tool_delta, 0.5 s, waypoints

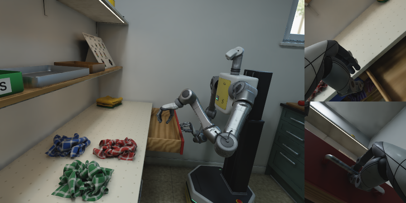R 293 599 1394, -100 5 4, -5 -100 1, 0, tips 18 46 133, 25 54 135, 4 46 132, -12 51 130. L 107 410 1045, -13 99 3, 97 14 -21, 26, tips 15 -30 134, 25 -72 136, 7 -72 135, -11 -72 132. Base. Camera 1313, 2 26 97, 100 -7 0

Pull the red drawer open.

R500501486500500500501t504534481i494480490m501496498r500498499 L500500500500500500501t500501500i500500500m500500500r500501500 B500500500
